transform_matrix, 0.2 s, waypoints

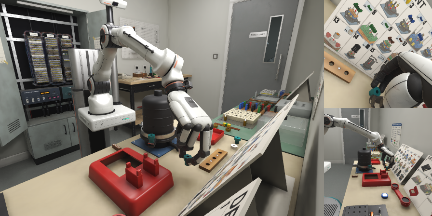R 821 -11 74, -6 -17 -98, 100 3 -6, 15, tips 21 51 176, 34 88 178, 8 87 177, -14 61 80, -31 59 72. Base. Camera 1123 -361 361, -74 61 -29, 63 77 1
matrix: -0.045 0.997 -0.055 0.821 0.985 0.035 -0.169 -0.011 -0.167 -0.062 -0.984 0.074; gripper: 0.015; thumb: 0.021 0.051 0.176; index: 0.034 0.088 0.178; middle: 0.008 0.087 0.177; ring: -0.014 0.061 0.080; little: -0.031 0.059 0.072
base: 0.000 0.000 0.000

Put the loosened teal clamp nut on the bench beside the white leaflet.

matrix: -0.036 0.998 -0.044 0.825 0.984 0.027 -0.176 -0.033 -0.175 -0.049 -0.983 0.053; gripper: 0.001; thumb: 0.022 0.070 0.170; index: 0.032 0.078 0.175; middle: 0.008 0.076 0.173; ring: -0.015 0.061 0.079; little: -0.030 0.059 0.073
